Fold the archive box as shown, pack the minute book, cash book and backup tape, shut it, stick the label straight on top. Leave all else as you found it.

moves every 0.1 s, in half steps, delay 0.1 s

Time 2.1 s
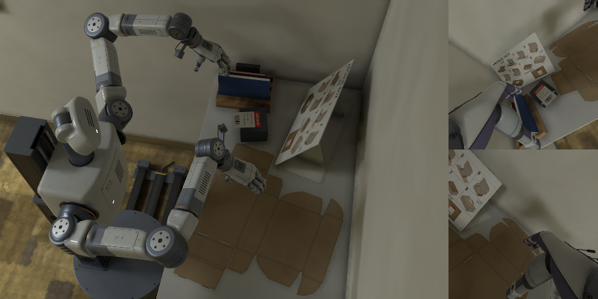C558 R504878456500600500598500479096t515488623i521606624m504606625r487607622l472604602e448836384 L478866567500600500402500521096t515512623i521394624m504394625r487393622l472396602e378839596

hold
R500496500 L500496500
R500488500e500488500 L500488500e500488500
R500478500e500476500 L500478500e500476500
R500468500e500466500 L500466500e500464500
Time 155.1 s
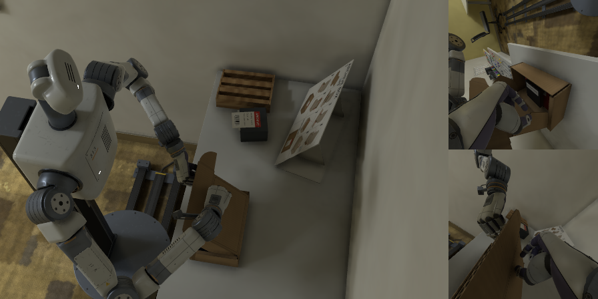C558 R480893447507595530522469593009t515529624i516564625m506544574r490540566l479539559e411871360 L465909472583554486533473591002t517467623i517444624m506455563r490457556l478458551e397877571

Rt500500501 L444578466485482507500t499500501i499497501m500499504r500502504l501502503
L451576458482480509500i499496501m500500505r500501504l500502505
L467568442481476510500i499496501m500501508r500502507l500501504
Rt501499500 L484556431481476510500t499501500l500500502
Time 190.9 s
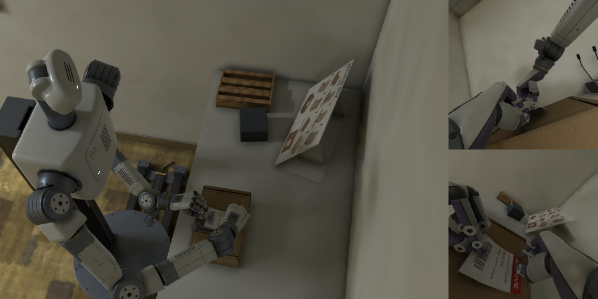C558 R496920443512595529536469588002t515535623i515562625m506544574r490540566l479539559e414874367 L472918444583546469451587498000t514464624i517449625m506455562r490457556l478458551e368893518

Rt499488502 Lt501513500i498483501m500502507r500501504l501503504
Rt499487502 Lt502512500i499489500m500503505r500502507l500501503
Lt502510500i500500499m500500505r500500504l500500502
Rt498486503 L498504499501500503500t501510501m500500505r500500504l500500502
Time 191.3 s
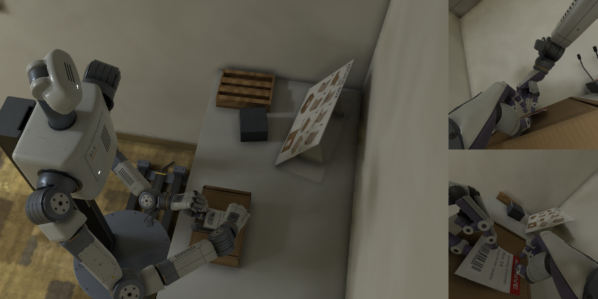C558 R496920443512595529536469588003t516534623i515562625m506544574r490540566l479539559e414874367 L472918444584546469451587497012t514472623i515433627m506457569r490459562l478460555e368893518

L496506501t501514500i500499499m500499504
Rt498486503 L489506502t501515500r500500502l500500502e497498509
L480506503t501515501m500500501r500500502l501500502
Rt498485502 L462508506501502503500t501515501
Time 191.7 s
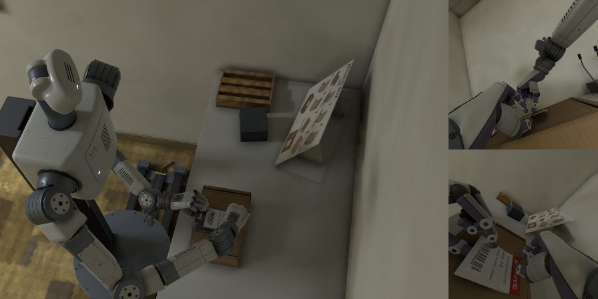C558 R496919443511595529536469588004t517533624i515562625m506544574r490540566l479539559e414874367 L471917445583546469451587497015t516475623i515433625m506457574r490459565l478460558e368893519

Rt496485502 L450508510503506503500t501515501r500501501l501500501
Rt492486502 L449512514509518505500t500515500l500500501
L454518516514530507500t499516500
Rt489487501 L458522517518534508500l500501501
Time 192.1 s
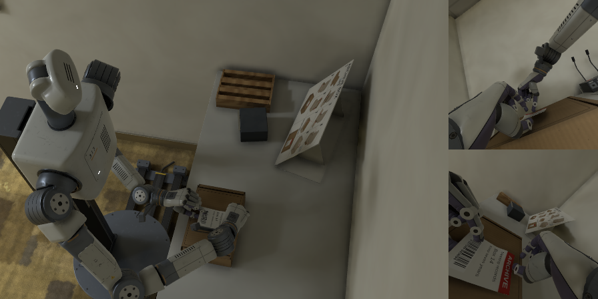C558 R495919443511595529536469588007t521531625i515562625m506544574r490540566l479539559e414874367 L464917446580548465450586504015t517475623i515433625m507457574r490460566l478460559e364892524

Rt488488501 L466526518519536507500t497518501
Rt487488501 L471526517519536507500t496521502
Rt487489501 L473528516520536509500
Rt486489501 L471536515520538509500t495525503
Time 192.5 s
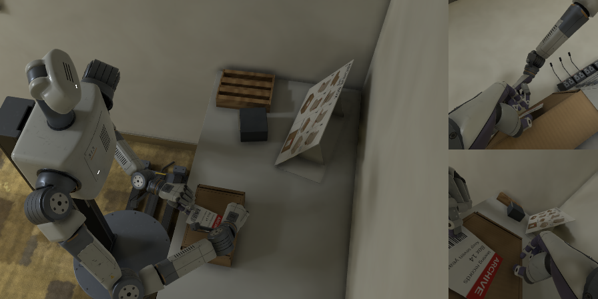C558 R495919443511595529536469588008t519530625i515562625m506544574r490540566l479539559e414874367 L457919449568556453450583526008t518468621i515433625m507457574r490460566l478461559e366889539

Rt486489500 L476544515518536508500t495527503
Rt487489500 L499554508513522505500t497515501
R506518494t487489500 L515560501t499502500
Rt488490501 L520550497t501492500i500506499
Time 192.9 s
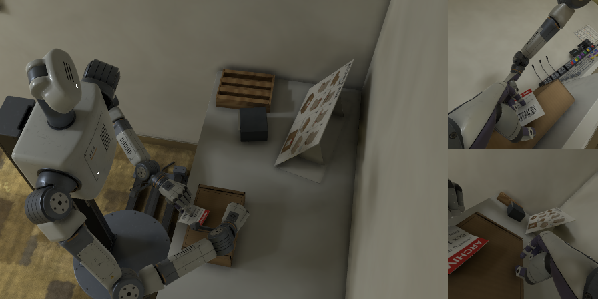C558 R495919444511595529536469588007t513530624i515562625m506544574r490540566l479539559e414874367 L453928451557563447455578543037t513493625i514423626m507457574r490460566l478461559e376887552

R505518493 L522536497503502503500t502484499i502517498m500500498r500500498l501499498
R498518495t492490501 L520528497504502506500m500500497r500500497
R486518497t494490501e484502484 Lt501491499m500500497r500500497l501500497
R468516501t496489501 Lm500500497r500500497l500500498
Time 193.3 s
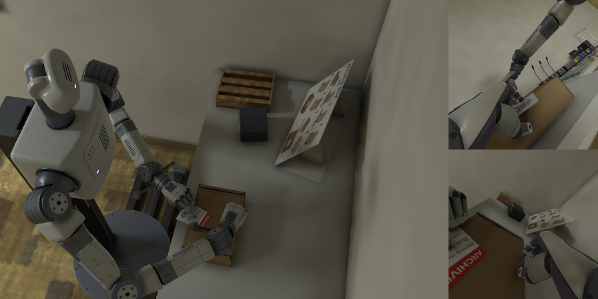C558 R494919444512595529536469588006t508531624i515562625m506544574r490540566l479539559e413874367 L455929450557561445456579543025t515478624i514419626m507457572r490460564l479460558e380887553

R452514504t499489502 Lm500500497r500500497l500500498
R442514507t505489503 Lr500499498l500499498
R442514509t508490503 Lm500499498r500499498
R442516509t511491502
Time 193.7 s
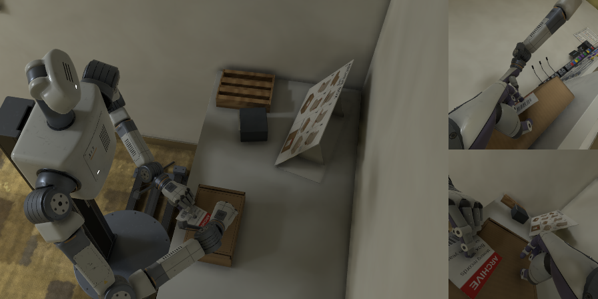C558 R484919445513595528535469588008t501529624i515562625m506544574r490540566l479539559e408875363 L455929450557561445456579543023t515476623i514419626m507457568r490459561l479460555e380888553

R444516510t513492502
R452516509t514493502
R464514506
R480514503t513494502
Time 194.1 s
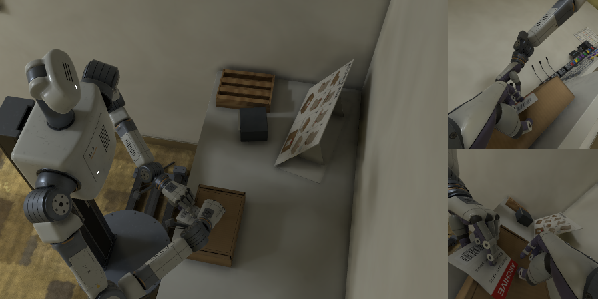C558 R474919447513595528535469588008t508530624i515562625m506544574r490540566l479539559e401876359 L455929450557561445456579543024t515476623i514419626m507456567r490459560l479460554e380888553

Rt514494502
Rt516494503
Rt518494503
Rt520489502i500506500
R491506501t521486501i500508500
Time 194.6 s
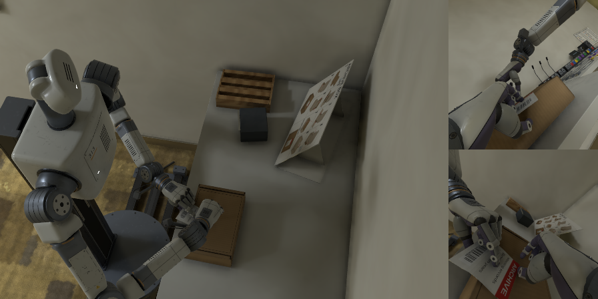C558 R474919447513595528535469588008t508530624i515563625m506544574r490540566l479539559e400876358 L455929450557561445456579543024t515476623i514419626m507456567r490459560l479460554e380887553

R489496500t521485500
R485480482501502504500t521486500 L499524502
R480464459501504504500 L490518509
R480456431499508504500t509501500 L483500526
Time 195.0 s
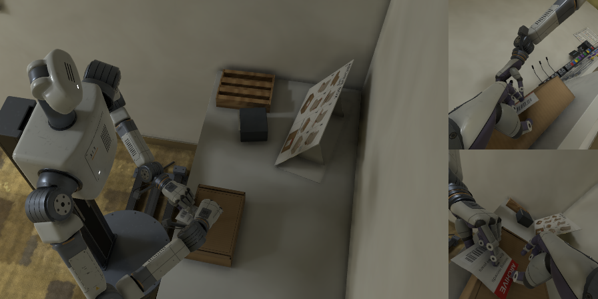C558 R471915444512595528536469588026t528515625i515569625m506544574r490540566l479539559e398874354 L454929451557562445456579543025t515476623i514417626m507456567r490459560l479460554e379887554

R482460413497510503500t490507500 L482478547
R479464408497510503500t488508500 L491456567e476456562
R479464410497510501500t490506499 L508440575e487450567
R479464408497510501500 L526434577501500503500t500497500i500504499e502448568
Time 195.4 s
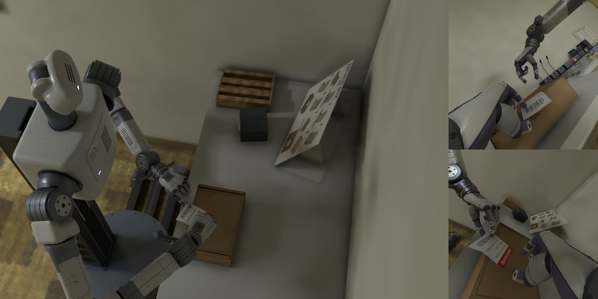C558 R468908427512596526542472586020t518522625i515569625m506544574r490540566l479539559e391868345 L452923461555564447454577545014t515476623i516439624m507456567r490459560l479460554e375882561

R480466406497508501500 L539442577503500503500t500495499i500502499m500500499r500499499l500500499
R480468406499508502500 L549450579503502503500t500502501i499494501m500501507r500501506l500501505
R481466409497510501500 L554456581503502503500t500500501i499492501
R483472426497508503500 L555458579503502503500
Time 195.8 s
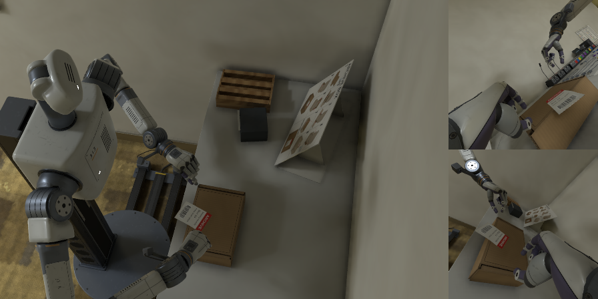C558 R463900408514596524548473583017t515524624i515569625m506544574r490540566l479539559e380856333 L460911477553567447453575547013t515475624i516437624m507457571r490460563l478460557e378871575

R487480447 L554460576505502504500
R492490470499502502500 L545466565503502503500
L534476548503502503500
L519488526
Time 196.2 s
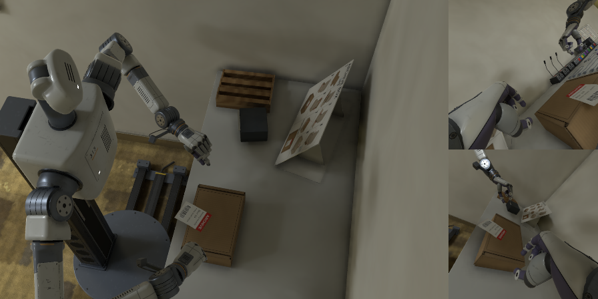C558 R461896398513597522551474582017t515524624i515569625m506544574r490540566l479539559e373847328 L470903492550569448452572550014t515474624i515433625m507457574r490460566l478461559e388857588

L506496508
R500502500
L500500500
hold
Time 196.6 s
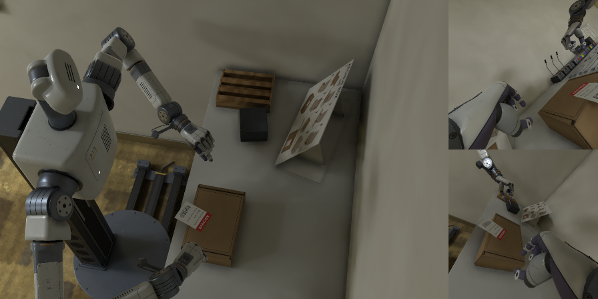C558 R461896398513597522551474582017t515524624i515569625m506544574r490540566l479539559e373847328 L472902494550570449451572550014t515474624i515433625m507457574r490460566l478461559e391853591

hold
R515508512501498498500t500503500i500496500 L483508488497498497500t500498500
R531516526503494499500 L465516473496496494500t500494499i500504499m500500498r500500499l501500499
R549526542503490499500t500503500 L441528456493496491500t500498500i500500501m499500500r500499500l501500500
R562532553503486497500t500503500i500496500 L427534447491496490500t500495499i500504500m500500499r500500499l500500499
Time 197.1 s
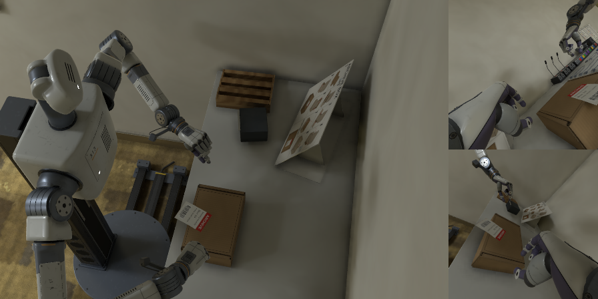C558 R465899401513596523549473583014t515526624i516566625m507543574r490540566l479539559e379854332 L468904491553567448453574548010t515471624i515434624m507457573r490460565l479461559e385858587

R570536561505486498500t500503500 L419538442489494490500t499500500i500499500m500500501r500500501l500500501e453546460
R569534558505486498500t500503500 L419536440489494488500t500503500e456544455
R556528547503488499500t500501500 L419536440489496488500t500504501e458542451
R539518533501492498500t500506498i500493498m500500498r500500498l500500499 L419536440489496488500i500499501e459542448
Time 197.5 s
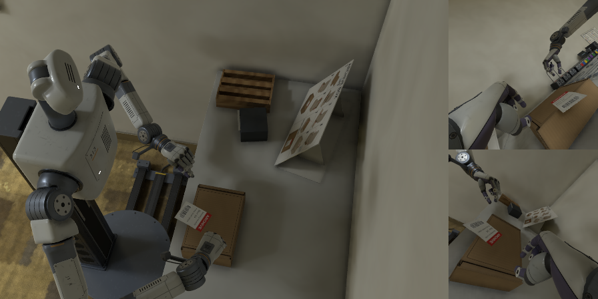C558 R479906413512595528539470587009t515529624i516563625m507543574r490540566l479539559e395865344 L451911478560559446457581540011t515471624i516434625m506457574r490460566l479461560e374868577

R521510518501496498500t500502500i500498500m499500500r500500499l501500500 L420538438487496489500e462542444
Rt500507498i501493498m500500498r500501498l501500499 L429538437489496490500e470542441
Rt501512497i502489496m500500497r500500497l501500497 L465540441492496493500e491544440
Rt500499500i500501500m500500501r500500501l500500501 L506540447496498494500e511546445
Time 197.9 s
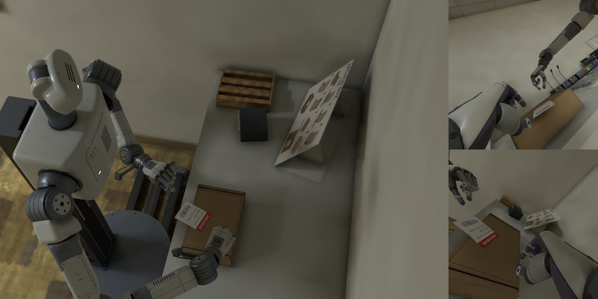C558 R483908417512595528536469588000t516535623i516557624m506543573r490540565l479539558e398866346 L436918465566549444463587532013t515473625i516433626m506457574r490460566l479461560e368877565

Rt500501500i500500501m500500501r499500500l500500501 L528534461
Rt499492503i498509503m500500502r500500502l500500502 L529524476
R500500500m500500501l500500501 L519512490
hold
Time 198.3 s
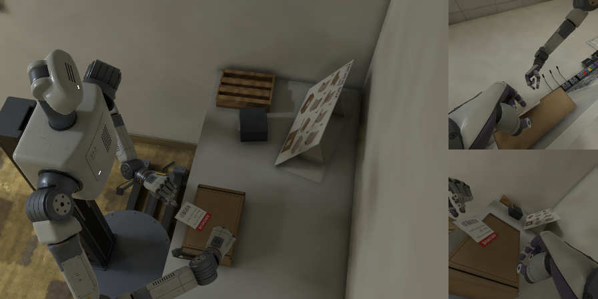C558 R483908417512595528537469588000t515536623i516557624m506543573r490540565l479539559e398866346 L440924458568547443464588530013t515473625i516433626m506457574r490460566l479461560e371882559

Rr500500501
hold
L502500501
L510500495
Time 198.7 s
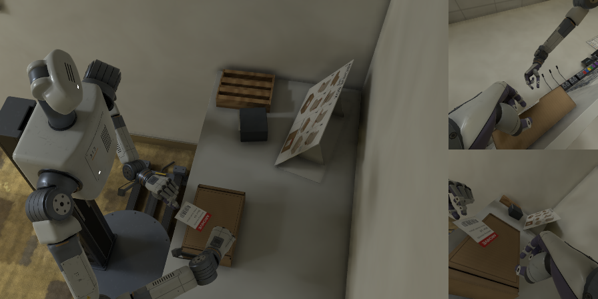C558 R483908417512595528537469588006t515531625i515562625m506543574r490540566l479539560e398866346 L441925458568547443464588531013t515473625i516433626m506457574r490460566l479461560e372883558

L519500490
L524500485
L525500483
L522500485
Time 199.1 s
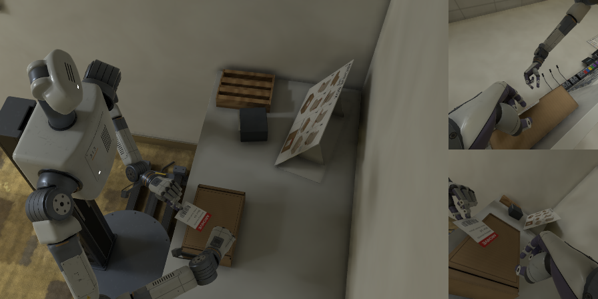C558 R483908417512595528537469588006t515531625i515562625m506543574r490540566l479539560e398866346 L446925455568547443464588531013t515473625i516433626m506457574r490460566l479461560e374885555

L517500489
hold
L503500499
hold
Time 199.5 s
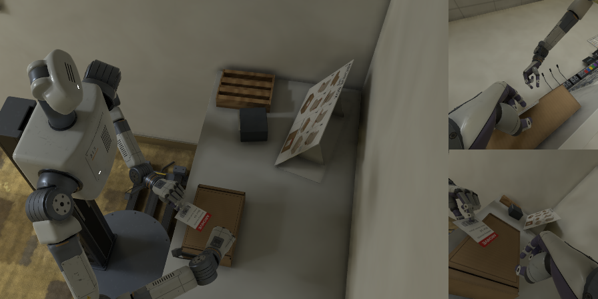C558 R483908417512595528537469588006t515531625i515562625m506543574r490540566l479539560e398866346 L448925454568547443464588531013t515473625i516433626m506457574r490460566l479461560e375886554

Lt500494500i500506500
hold
Lt500494500i500507500
Lt500495500i501507500
Lt500495500i501507500
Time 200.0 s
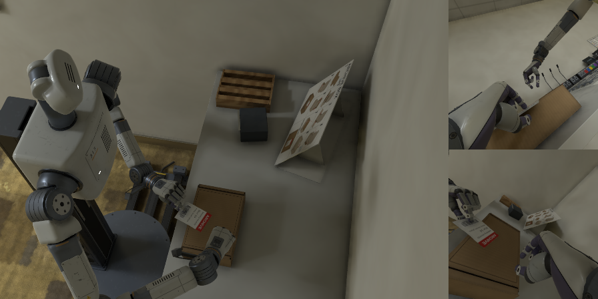C558 R483908417512595528537469588006t515531625i515562625m506543574r490540566l479539560e398866346 L448925454568547443464588531002t515466625i516441626m506457574r490460566l479461560e375886554

Lt500495500i501507500
Lt499495500
Lt500494499i500502499
Lt500495498i501507498
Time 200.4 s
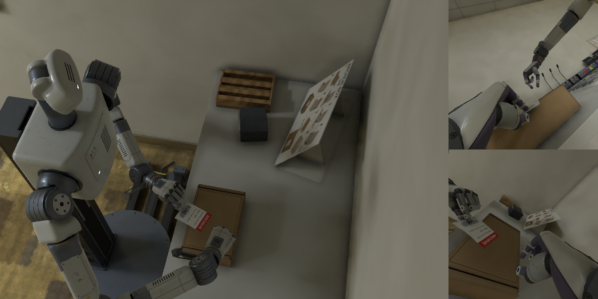C558 R483908417512595528537469588006t515531625i515562625m506543574r490540566l479539560e398866346 L448925454568547443464588531000t515463625i516444627m506457574r490460566l479461560e375886554

Lt501492497i502511496m500500498r500500498l500500499
Lt501491497m500500497r500500497l500500497
Li501509497m500500497r500500497
Lt501490497m500500497r500500497l501500497
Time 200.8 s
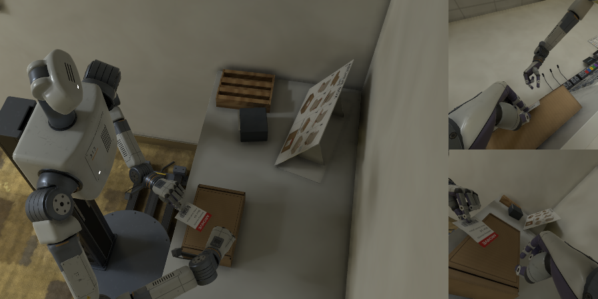C558 R483908417512595528537469588006t515531625i515562625m506543574r490540566l479539560e398866346 L448924454568547443465588530000t515464625i517448626m506457572r490460564l478461558e375886554

Lt501488496i501509497m500500497r500500497
Lt501487496i502510497m500500497r500500497l501499498
Li502511496m500500497r500500497l500500498
hold
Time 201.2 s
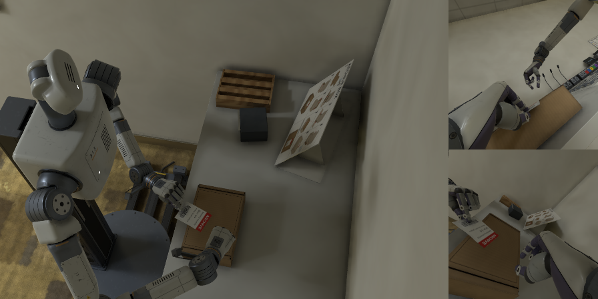C558 R483908417512595528537469588006t515531625i515562625m506543574r490540566l479539560e398866346 L448924454568547443465589530000t516461624i517446626m506457568r490460560l479460555e375886554

L500502500500500500500i502514495m500500497r500499497l500500498
L500498500498500499500
L500496500497500497500
L500492500497500497500t501491497m500499498r500499499l500499499
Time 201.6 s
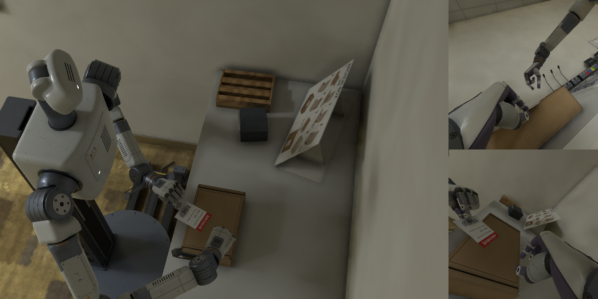C558 R483908417512595528537469588006t515531625i515562625m506543574r490540566l479539560e398866346 L448923454568545443465589529000t516459624i517446626m506457565r490459558l479460553e375886554

L500490500497500497500
L500490500497500497500
L498490499498500495500m500499499r499499499l500499499
L498490499498500495500
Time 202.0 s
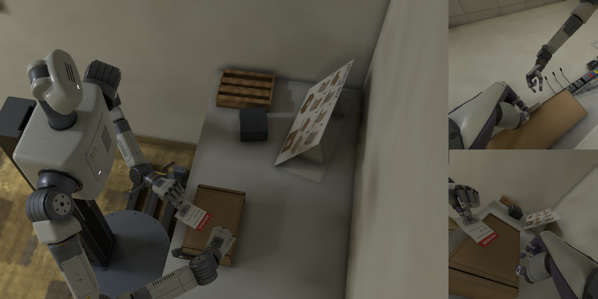C558 R483908417512595528537469588006t515531625i515562625m506543574r490540566l479539560e398866346 L448921454570542442468591527000t516459624i517448626m506456563r490458557l478459552e376886554

L500488500495500496500
L499488502495500496500
L499490502
L500496500499500497500
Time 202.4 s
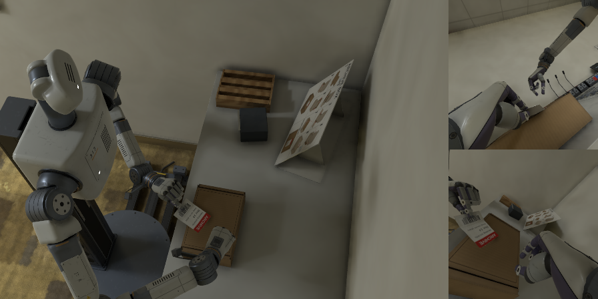C558 R483908417512595528537469588006t515531625i515562625m506543574r490540566l479539560e398866346 L448919454571538441471592524000t515459624i517449626m506455563r490458556l478458551e376886555

hold
hold
hold
L503494497496494499500
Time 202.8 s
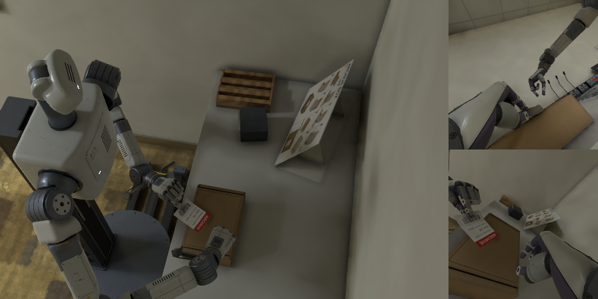C558 R483908417512595528537469588006t515531625i515562625m506543574r490540566l479539560e398866346 L448919454571537440471593524000t515459624i517449626m506455563r490458556l478458551e376886555

L508486494492486497500
L512476491486476497500
L515470488484470497500
L515466486483466494500
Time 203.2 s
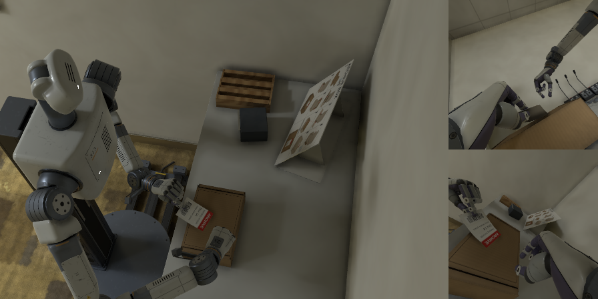C558 R483908417512595528537469588006t515531625i515562625m506543574r490540566l479539560e398866346 L450914453580531449471595512000t515459624i517449626m506455563r490458556l478458551e371888546

L519466488483466494500
L529468483483470494500
L542472477487476495500t502491497r500499499e506518434
L554486474492486497500
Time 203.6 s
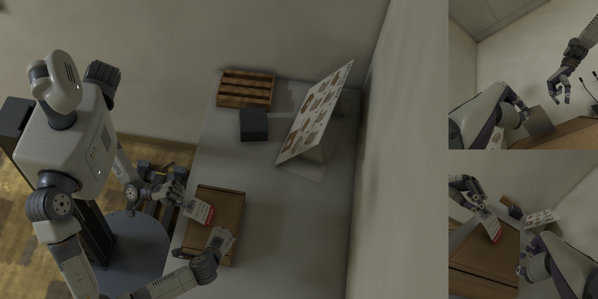C558 R483908417512595528537469588006t515531625i515562625m506543574r490540566l479539560e398866346 L457907450591523464474596495000t515459624i518449626m506455563r490457556l478458551e367891532

L558500474
L550512479
L534514488
L517510495
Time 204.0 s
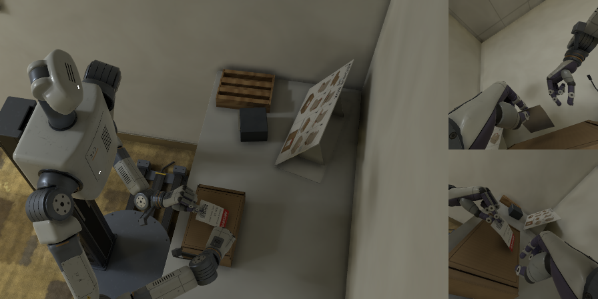C558 R483908417512595528537469588006t515531625i515562625m506543574r490540566l479539560e398866346 L466908445591522466474596493000t515459624i518449626m506455563r490457556l478458551e373894526

L505506498
hold
L500500500
hold
